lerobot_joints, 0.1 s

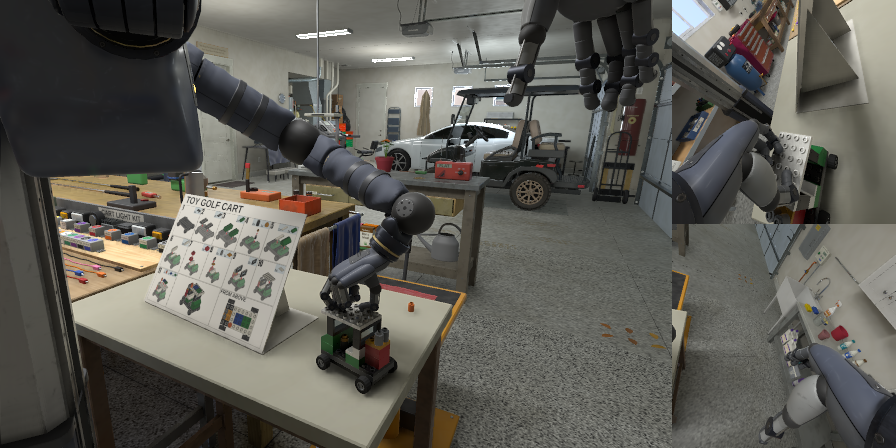R joints -2 116 12 130 86 -54 53, 441 -315 486, 0 0 -100, 100 0 0, 96, tips 15 -12 123, 21 106 124, 4 106 125, -13 107 122, -28 104 102. L joints 61 3 -98 68 92 -96 -134, 378 4 113, 1 0 -100, 92 -38 1, 16, tips 17 -25 106, 17 -67 107, 6 -45 63, -10 -43 56, -22 -42 51. Torso joints 929. Base. Camera 83 -595 458, 39 89 -25, 92 -40 1
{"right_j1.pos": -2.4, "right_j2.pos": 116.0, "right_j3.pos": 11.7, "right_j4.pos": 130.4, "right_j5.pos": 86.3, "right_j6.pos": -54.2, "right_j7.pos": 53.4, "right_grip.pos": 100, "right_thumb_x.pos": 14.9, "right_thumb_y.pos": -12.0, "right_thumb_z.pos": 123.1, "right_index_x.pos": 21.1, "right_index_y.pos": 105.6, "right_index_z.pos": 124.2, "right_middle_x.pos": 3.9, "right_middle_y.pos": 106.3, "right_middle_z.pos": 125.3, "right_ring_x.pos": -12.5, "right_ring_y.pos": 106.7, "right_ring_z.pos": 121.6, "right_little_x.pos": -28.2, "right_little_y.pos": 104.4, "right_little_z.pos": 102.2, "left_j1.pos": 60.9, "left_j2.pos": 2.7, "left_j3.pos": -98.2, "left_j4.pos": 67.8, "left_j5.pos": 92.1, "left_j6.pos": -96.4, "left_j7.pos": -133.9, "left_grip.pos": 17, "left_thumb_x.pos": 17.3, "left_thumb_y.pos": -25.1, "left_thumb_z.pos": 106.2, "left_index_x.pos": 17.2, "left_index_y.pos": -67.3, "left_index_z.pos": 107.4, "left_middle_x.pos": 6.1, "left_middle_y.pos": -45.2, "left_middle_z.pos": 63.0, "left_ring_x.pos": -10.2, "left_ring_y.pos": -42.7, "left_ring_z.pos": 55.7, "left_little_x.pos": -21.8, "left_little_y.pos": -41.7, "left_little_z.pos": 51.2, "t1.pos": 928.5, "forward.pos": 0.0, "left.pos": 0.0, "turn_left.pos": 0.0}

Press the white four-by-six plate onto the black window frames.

{"right_j1.pos": -2.9, "right_j2.pos": 116.3, "right_j3.pos": 12.1, "right_j4.pos": 130.0, "right_j5.pos": 86.6, "right_j6.pos": -54.0, "right_j7.pos": 53.1, "right_grip.pos": 100, "right_thumb_x.pos": 14.9, "right_thumb_y.pos": -12.0, "right_thumb_z.pos": 123.1, "right_index_x.pos": 21.1, "right_index_y.pos": 105.6, "right_index_z.pos": 124.3, "right_middle_x.pos": 3.9, "right_middle_y.pos": 106.3, "right_middle_z.pos": 125.3, "right_ring_x.pos": -12.6, "right_ring_y.pos": 106.7, "right_ring_z.pos": 121.6, "right_little_x.pos": -28.2, "right_little_y.pos": 104.3, "right_little_z.pos": 102.2, "left_j1.pos": 59.7, "left_j2.pos": 1.9, "left_j3.pos": -98.9, "left_j4.pos": 65.4, "left_j5.pos": 91.7, "left_j6.pos": -95.7, "left_j7.pos": -135.5, "left_grip.pos": 1, "left_thumb_x.pos": 18.3, "left_thumb_y.pos": -35.2, "left_thumb_z.pos": 103.3, "left_index_x.pos": 19.0, "left_index_y.pos": -56.8, "left_index_z.pos": 103.6, "left_middle_x.pos": 6.1, "left_middle_y.pos": -44.5, "left_middle_z.pos": 62.7, "left_ring_x.pos": -10.5, "left_ring_y.pos": -42.2, "left_ring_z.pos": 56.0, "left_little_x.pos": -21.2, "left_little_y.pos": -40.8, "left_little_z.pos": 52.0, "t1.pos": 927.6, "forward.pos": -0.2, "left.pos": 0.0, "turn_left.pos": 0.0}
